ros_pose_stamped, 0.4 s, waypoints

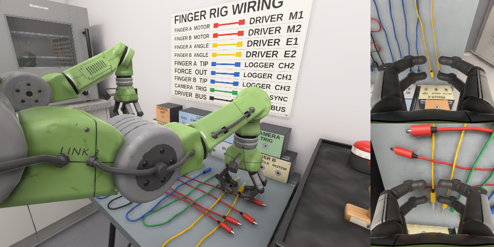R 521 -240 16, 0 0 -100, -14 99 0, 20, tips 18 -18 130, 18 18 131, -18 17 130, -18 -17 130. L 473 216 132, 0 0 -100, 0 100 0, 20, tips 18 18 131, 18 -18 131, -18 -18 131, -18 18 131. Base. Camera 86 -402 370, 73 61 -32, 65 -76 1
right_pose: {position: {x: 0.5205, y: -0.2401, z: 0.0162}, orientation: {x: 0.068, y: -0.998, z: 0.002, w: 0.002}}
right_gripper: {position: 0.0202}
right_thumb: {thumb_x: 0.0185, thumb_y: -0.0178, thumb_z: 0.1303}
right_index: {index_x: 0.0184, index_y: 0.0183, index_z: 0.1306}
right_middle: {middle_x: -0.0184, middle_y: 0.0174, middle_z: 0.1302}
right_ring: {ring_x: -0.0184, ring_y: -0.0174, ring_z: 0.1305}
left_pose: {position: {x: 0.4728, y: 0.2161, z: 0.1318}, orientation: {x: 0.000, y: 1.000, z: -0.002, w: 0.002}}
left_gripper: {position: 0.0204}
left_thumb: {thumb_x: 0.0184, thumb_y: 0.0184, thumb_z: 0.1309}
left_index: {index_x: 0.0184, index_y: -0.0181, index_z: 0.1307}
left_middle: {middle_x: -0.0184, middle_y: -0.0181, middle_z: 0.1307}
left_ring: {ring_x: -0.0184, ring_y: 0.0181, ring_z: 0.1307}
base: {forward: 0.0000, left: 0.0000, turn_left: 0.000}

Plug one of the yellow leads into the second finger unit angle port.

right_pose: {position: {x: 0.5225, y: -0.2486, z: -0.0020}, orientation: {x: 0.069, y: -0.998, z: -0.002, w: 0.002}}
right_gripper: {position: 0.0200}
right_thumb: {thumb_x: 0.0185, thumb_y: -0.0182, thumb_z: 0.1303}
right_index: {index_x: 0.0184, index_y: 0.0184, index_z: 0.1309}
right_middle: {middle_x: -0.0184, middle_y: 0.0172, middle_z: 0.1300}
right_ring: {ring_x: -0.0184, ring_y: -0.0173, ring_z: 0.1302}
left_pose: {position: {x: 0.4726, y: 0.2161, z: 0.1318}, orientation: {x: 0.000, y: 1.000, z: -0.002, w: 0.001}}
left_gripper: {position: 0.0205}
left_thumb: {thumb_x: 0.0184, thumb_y: 0.0183, thumb_z: 0.1310}
left_index: {index_x: 0.0184, index_y: -0.0176, index_z: 0.1306}
left_middle: {middle_x: -0.0184, middle_y: -0.0176, middle_z: 0.1306}
left_ring: {ring_x: -0.0184, ring_y: 0.0176, ring_z: 0.1306}
